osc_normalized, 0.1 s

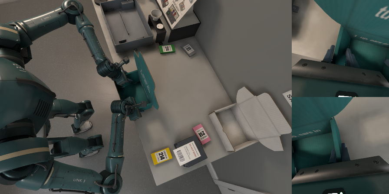R 494 -115 824, 52 0 -85, 2 -100 1, 9. L 491 83 848, 53 5 -85, 5 -100 -2, 37. Base. Camera 378 -329 1682, 18 30 -94, 93 -36 7

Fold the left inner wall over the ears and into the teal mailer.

[0.000, 0.000, 0.000, 0.000, 0.000, 0.000, 1.00, -0.003, 0.021, -0.037, -0.005, -0.004, 0.005, 0.51, 0.000, 0.000, 0.000]
